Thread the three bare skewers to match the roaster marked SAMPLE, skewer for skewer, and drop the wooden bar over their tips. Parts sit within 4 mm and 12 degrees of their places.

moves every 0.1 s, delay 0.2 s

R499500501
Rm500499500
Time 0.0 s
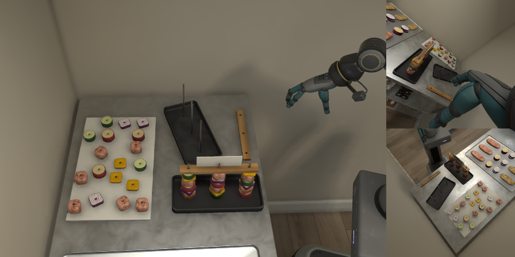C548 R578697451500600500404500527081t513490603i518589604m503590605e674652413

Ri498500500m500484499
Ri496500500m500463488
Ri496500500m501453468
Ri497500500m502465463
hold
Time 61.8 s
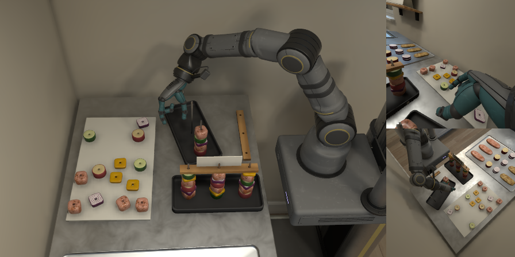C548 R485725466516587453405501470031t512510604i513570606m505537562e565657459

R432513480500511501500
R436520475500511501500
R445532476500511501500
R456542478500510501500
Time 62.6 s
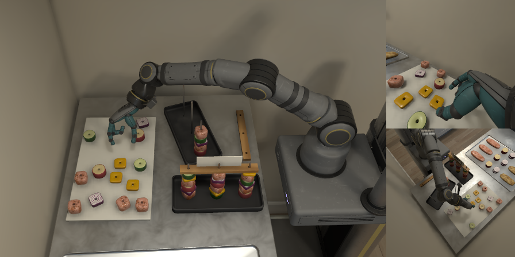C548 R450740456506587451401501490031t512510604i513570606m505537562e544678458

hold
hold
hold
hold
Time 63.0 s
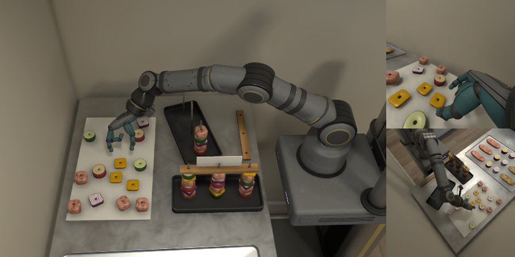C548 R448745455505587450400500491031t512510604i513570606m505537562e542681458

hold
R498505495i500499500e498504495
R496511489e496507493
R495519486e494510493
R495523487e494512495
R497523491
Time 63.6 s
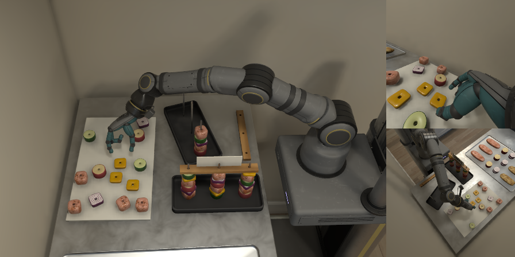C548 R448746454504587451400500492031t512510604i513569606m505537562e542682457

R498520495
R500513498
hold
hold
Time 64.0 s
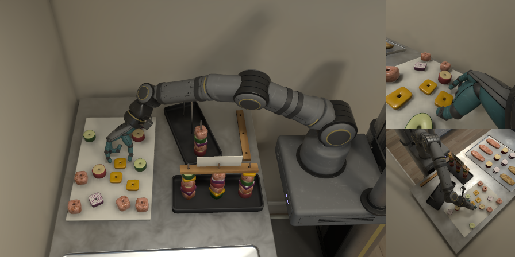C548 R447753450505587451400500491031t512510604i513569606m505537562e540686455

R500500501
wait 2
R500500500t501505500i500495500
R500501500
Rt500505500i500495500
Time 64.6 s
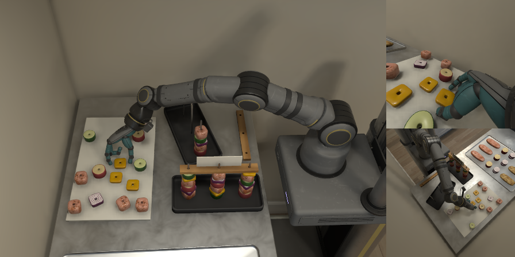C548 R447755450504587451400500492031t512510604i513569606m505537562e539686456

Rt500504500i500494500
Rt500504500i500494500
Rt500504500i500493500
Rt500502500i500496499
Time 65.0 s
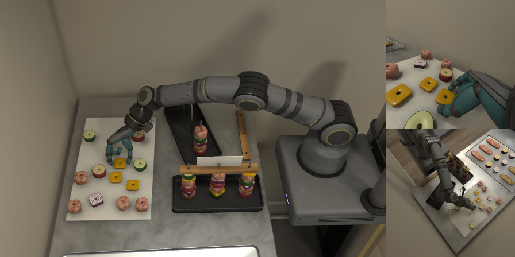C548 R447755450504587451400500492023t513515605i513563606m505537562e539686456

R501499501t500507499i501491498m500500499
R502488501t501512497i502487496m500500497
R506476502t501514497i502486496
R518463504499497501500t500509498i500491498m500500497
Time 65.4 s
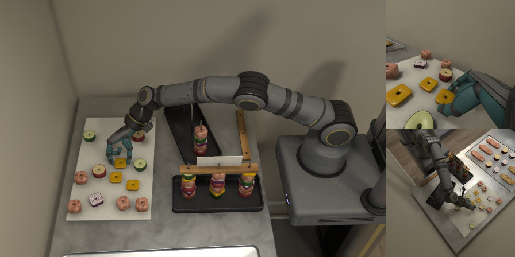C548 R447755450504587451400500492020t513516605i513560606m505537562e539686456

R533457507499495500500t500505499i500496499m500500497
R546455510500492500500
R554455512500490500500t501507499i501494499m500500497
R558456512500489500500t501509499i501492499
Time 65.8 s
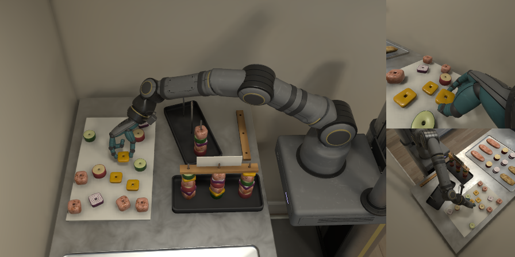C548 R451746451505587450401500490019t513516604i513559605m505537558e543679455

R559457513500488499500t501510498i501490498m500500498
R560458513500488499500t501511498i501489498m500500498
R561460513500489499500t501512498i501487497m500501498
R562462513499491499500t501513498
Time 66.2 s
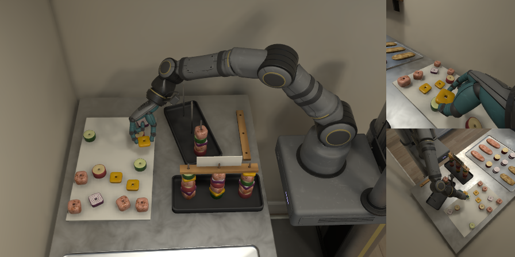C548 R468733455509587451402499480019t513517604i513560605m506537555e555664456

R563464514499493499500
R564468514
R562475513
R552489511
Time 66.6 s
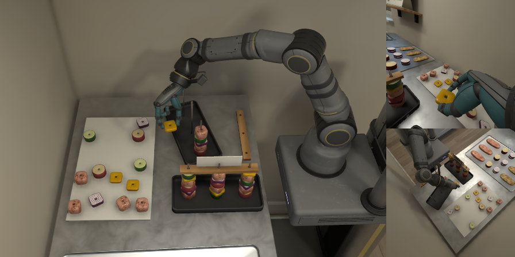C548 R487720459514587452405499470019t513517604i512559605m505538553e569654457

R539502508500499499500
R523507505
hold
Rt500508498i502492498
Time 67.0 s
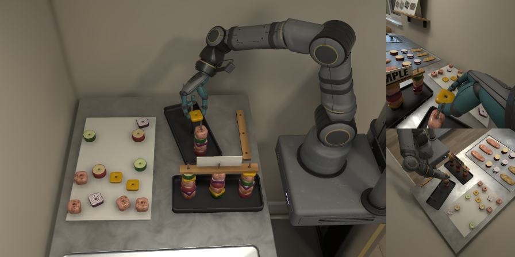C548 R505715463515587452405499468019t513517604i512559605m505538553e583649457

Rt499505499i501495499
hold
Rt500505499m500500501
hold
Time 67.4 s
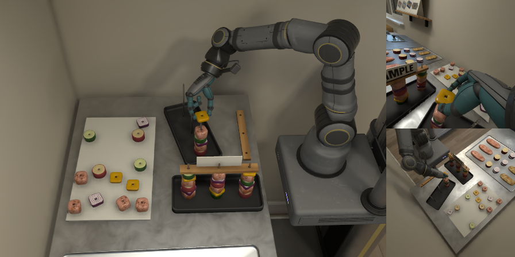C548 R508717463516587453405500468020t513516604i513559605m505538553e585649457

hold
R499501500
R498504500
R498505500
R498506500
R499506500
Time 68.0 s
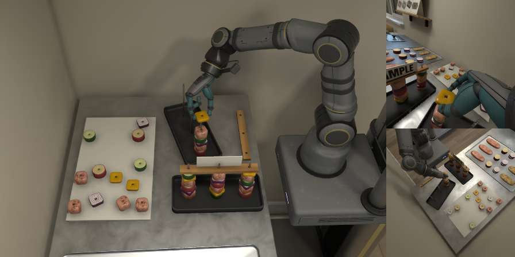C548 R508717463516587453405500468020t512516604i513560605m505538554e585649457

R500506500
R500506501
R500506501
R499505501
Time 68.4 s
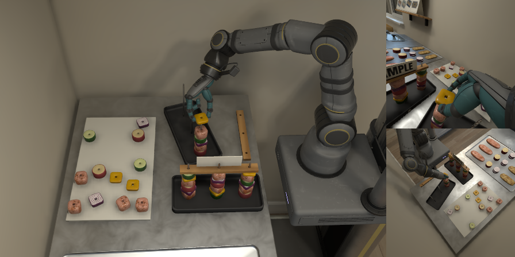C548 R507719463516586452405500468020t512516604i513560605m505538554e584649457

hold
hold
hold
hold
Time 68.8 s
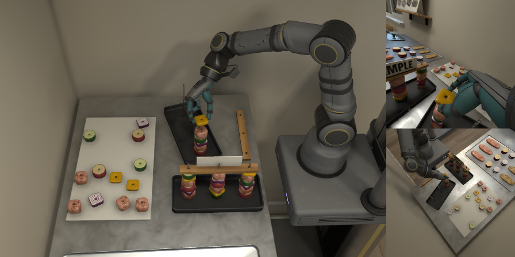C548 R507721463516586452405500468020t512516604i513560605m505538554e583649457

R500509500
R500518500
R500523500
R500522501
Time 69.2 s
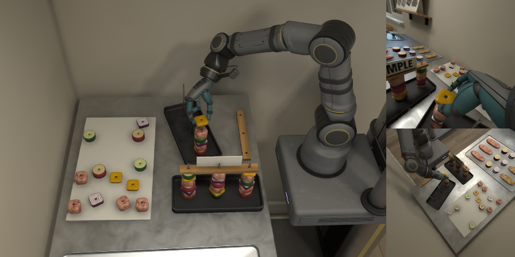C548 R507722463516587452405500468020t513516604i513560605m505538554e583649457

R500515501
hold
hold
hold
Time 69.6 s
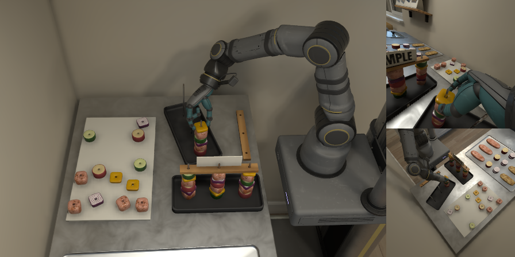C548 R507728463516586452405500468020t513516604i513560605m505538554e579650458

hold
R500501500t501504500i500496500
Rt500501500i500499500
Rt500499500i500501500
hold
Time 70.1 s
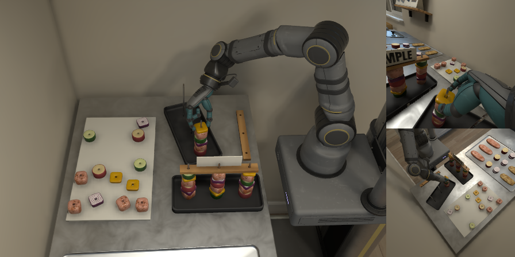C548 R507729463516587453405500468020t513516604i513560605m505538554e579650458

Rt500498500i500502500
R499499501t500497500i500502500
R495490503500501500500t500494500i500507500m500500501
R489480506500503500500t500494500i500507500m500499504
R474478514498509501500t500496500i500506500m500500505
R459483522497515501500m500500505e479507500
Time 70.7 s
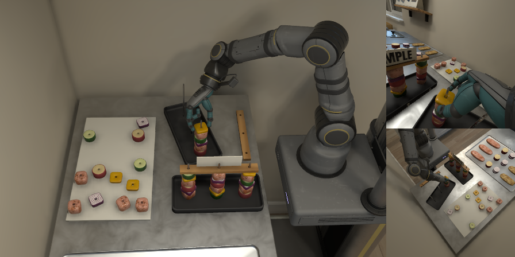C548 R507728463516587452405500468026t513512604i513564606m505538554e579650458

R448491527496521501500m500500504
R443497527496524501500m500499503
R443500525496525502500
R444502522495526502500m500500501
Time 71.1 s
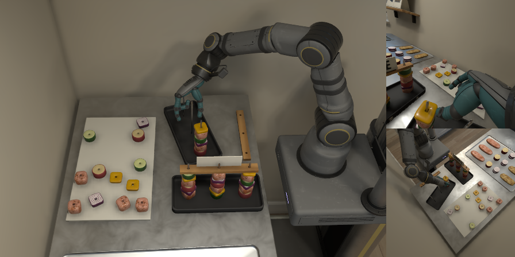C548 R497722469509585449402499480033t513508604i513570606m505537560e575652458

R446503519495526502500
R447504516495526502500
R448504513496526502500
R448504510496526502500
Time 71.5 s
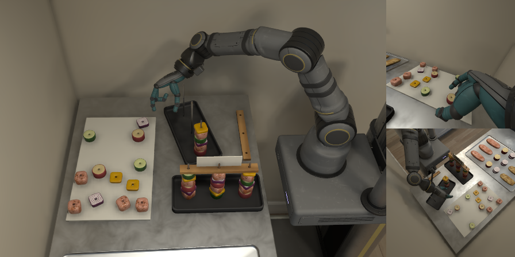C548 R479723476494583444400498507033t513508604i513570606m505537562e566657459

R447504508496526502500
R447505506495526503500
R446507503495526503500
R445510500495526503500
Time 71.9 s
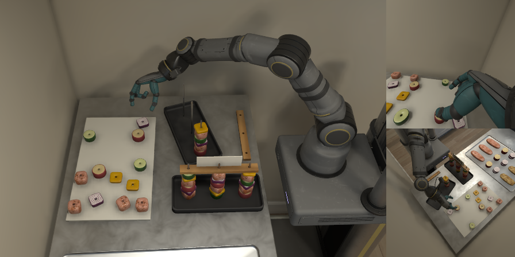C548 R462724479478580444406497534033t513508604i513570606m505537562e559661458

R444515499496527502500
R444522497496526502500
R448533496496525502500
R455542495496523502500
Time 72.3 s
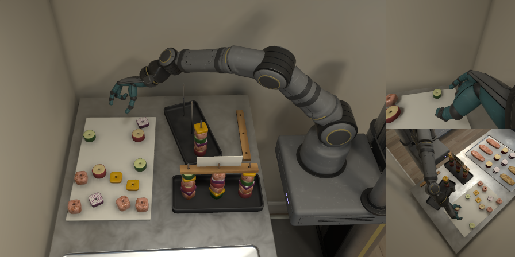C548 R444727480461576449419498558033t513508604i513570606m505537562e550669456

R468545495497518502500
R481541496499512502500
R491528498
R497515500500503501500
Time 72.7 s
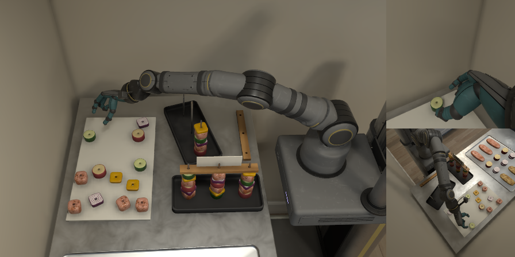C548 R429738479449574456436501577033t513508604i513570606m505537562e541683451

hold
hold
hold
hold
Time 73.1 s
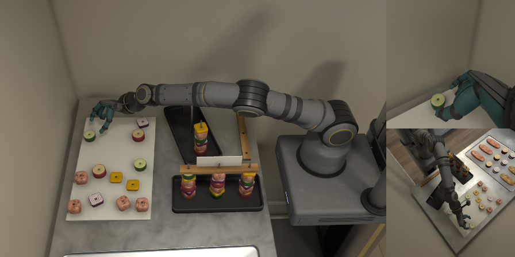C548 R427745479445573459440500580033t513508604i513570606m505537562e539688450

hold
R493504498t500501500i500499500
R486509495
R481517493
R481523493
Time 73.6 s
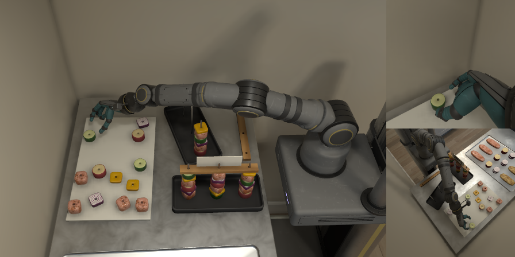C548 R426745479445573459440500580033t513508604i513570606m505537562e538688450

R487524495
R493521497
R497513499
R499507500
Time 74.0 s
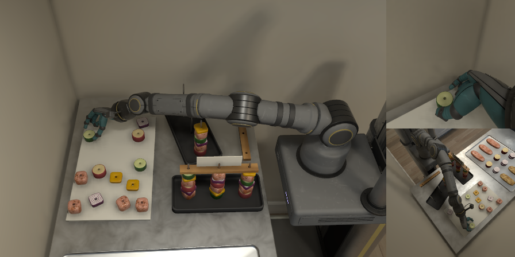C548 R421752477446573459440500580032t513509604i513570606m505537562e535699451

hold
hold
hold
R500500500t500503500i500498500
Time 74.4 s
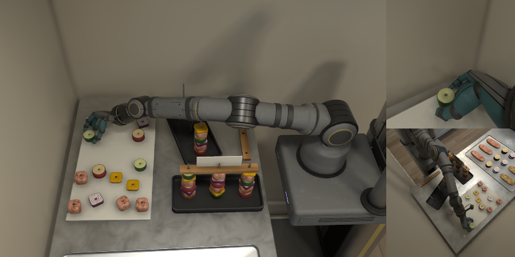C548 R420755477445573459440500580032t513509604i513570606m505537562e535702452

Rt500505500i500496500
R500501500t500505500i500495500
Rt500505500i500495500
Rt500504500i500494500
Rt500504500i500494500
Rt500499500i500498500
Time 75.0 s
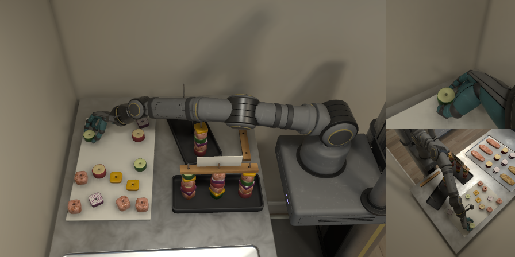C548 R420755476445573459440500580024t513514604i513565606m505537562e535702452

R500497500t500505500i501494499
R501487500t500511498i501489497m500500497
R503474501t501515497i502487497
R513461502500498500500t501512498i501490498e508465491
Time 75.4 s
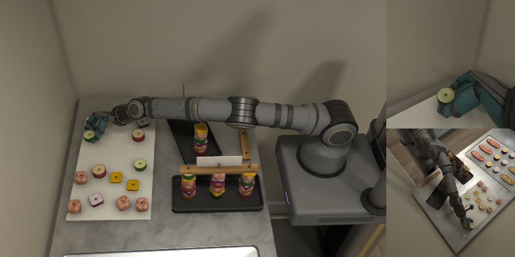C548 R420755476445573459440500580022t513514605i513562606m505537562e535702452

R525453504500495500500t501508499i501493499m500500497
R539452504500493500500t500506499i500494499
R549455505500491500500t501508499i501492499m500500497
R557460504500489500500t501509498i501491498m500500497
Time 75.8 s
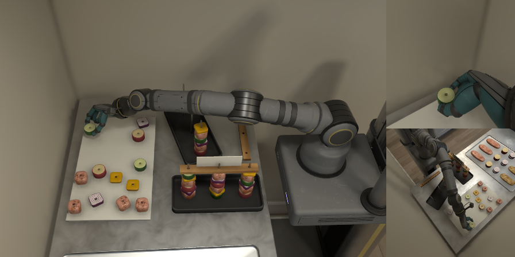C548 R423746477446573458439500579020t513516604i513561605m505537559e537693450

R561464503500488499500t501511498i501489498
R563467503500487499500t501512498i501488498m500500498
R564469504500487499500t501514497i501487497m500501498
R565471505500486499500i502486497
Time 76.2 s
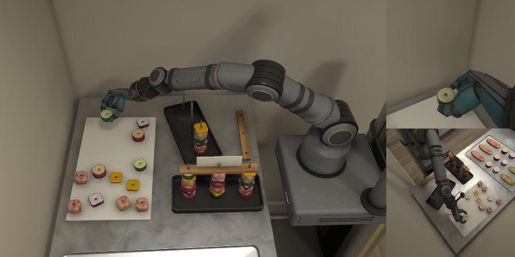C548 R439732479450573453432499573020t513516604i513561605m506537555e548671452

R566473505500486500500
R567475505499487499500
R568478505499487499500
R568480505499488499500
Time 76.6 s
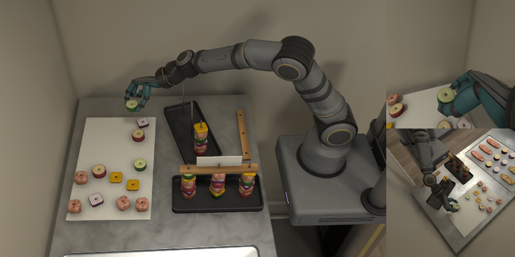C548 R459723480457573447422499563020t513516604i513560605m506538553e563658455

R568483506500488499500
R567487506500489499500
R564492506500490499500
R553501505
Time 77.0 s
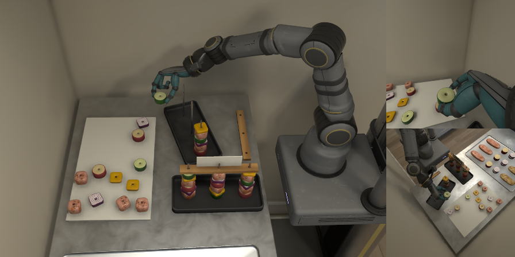C548 R481716481464573442415499552020t513517604i513560605m506538553e579650457

R540508504
R524510502
hold
R504503501500499500500t501510499i501491498
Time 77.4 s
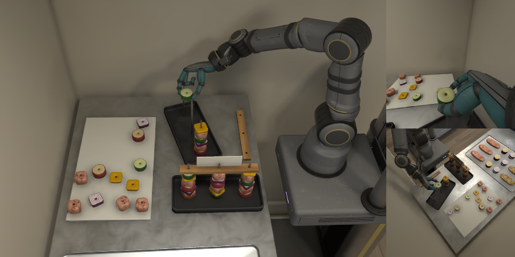C548 R499715482469573439411499545020t513517604i513560605m506538553e592647457

Rt500506499i500494499
Rm500500501
hold
Rt501507499
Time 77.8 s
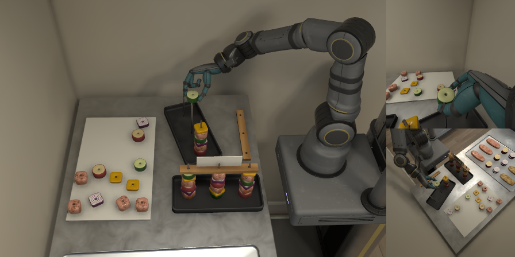C548 R502717483469573439410499545021t513516604i513561605m506538553e593647457

hold
hold
R499501500
R498503500
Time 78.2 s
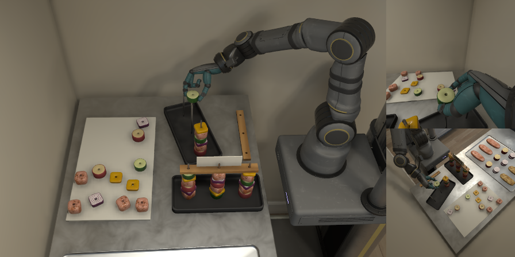C548 R502717483469573439410499544021t513516604i513561605m505538554e593647457

R498505500
R499506500
R499506500
R500506500
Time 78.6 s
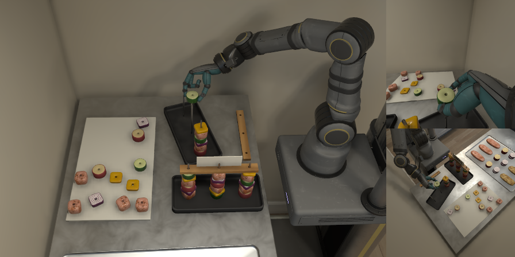C548 R502717483469573439410499544021t513516604i513561605m505538554e592647457

R499506500
R499506500
R499505501
hold
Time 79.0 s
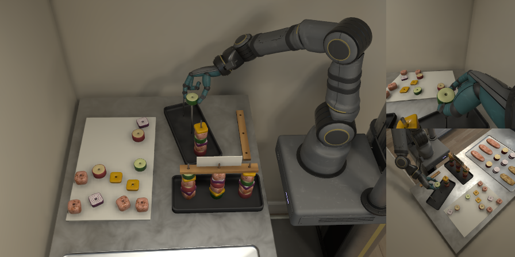C548 R502719483469573439410499544021t513516604i513561605m505538554e591647457

hold
hold
R500500500
hold
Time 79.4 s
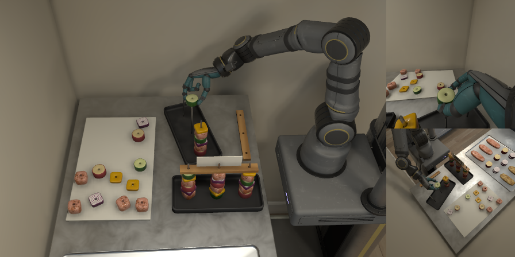C548 R501720483469573439410499544021t514516604i513561605m505538554e590648457

R500501500t499507499m500499501
R500509500
R499520500
R499535500
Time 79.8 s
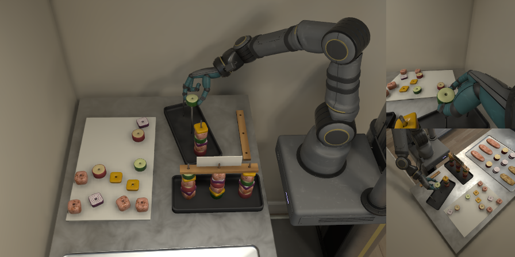C548 R501721483469573439410499544021t513516604i513561605m506538554e590648457

R499546500
R500554501e456514506
R500558501
R500557501
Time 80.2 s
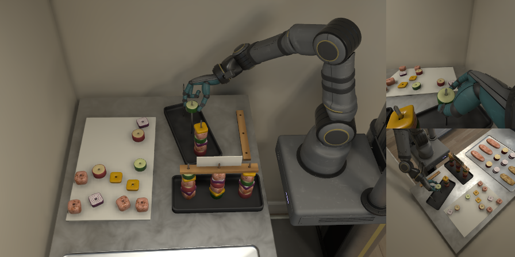C548 R501729482470573439410500544021t512516604i512561606m506537555e584649459

R500553500t501508499i501492499
R500543500t501510498i501491498m500501499
R500532500t501511498i501489498m500501498
R500519500t501507499i501494499
